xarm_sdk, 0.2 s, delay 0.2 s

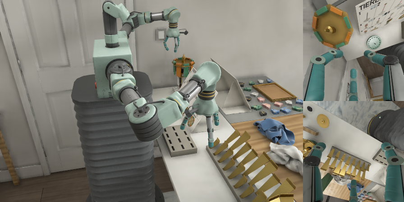R 335 -451 373, 0 0 -100, 0 100 0, 142, tips 0 -82 147, 71 41 147, -71 41 147. L 446 506 390, 1 0 -100, 17 -99 0, 60, tips 0 38 146, 33 -19 146, -33 -19 146. Base. Camera 17 -1238 969, 13 86 -49, 99 -16 -3
right.set_servo_cartesian([335.1, -451.4, 372.7, 179.9, 0.2, 179.8])
right.set_gripper_position(850)
right.move_thumb(0.0, -81.8, 146.7)
right.move_index(70.8, 40.8, 146.7)
right.move_middle(-70.7, 40.8, 146.7)
left.set_servo_cartesian([446.1, 505.7, 390.1, 179.7, -0.5, 9.5])
left.set_gripper_position(358)
left.move_thumb(0.0, 38.0, 146.5)
left.move_index(32.8, -19.1, 146.1)
left.move_middle(-32.6, -19.3, 146.1)
base.move(0.0, 0.0, 0.0)

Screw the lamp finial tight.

right.set_servo_cartesian([335.9, -451.6, 372.3, 179.9, 0.1, 179.8])
right.move_index(70.7, 40.8, 146.8)
left.set_servo_cartesian([431.1, 496.1, 390.7, 179.5, 0.1, 9.6])
left.set_gripper_position(357)
left.move_thumb(0.0, 37.5, 146.3)
left.move_index(33.7, -19.5, 145.8)
left.move_middle(-32.7, -19.2, 146.0)
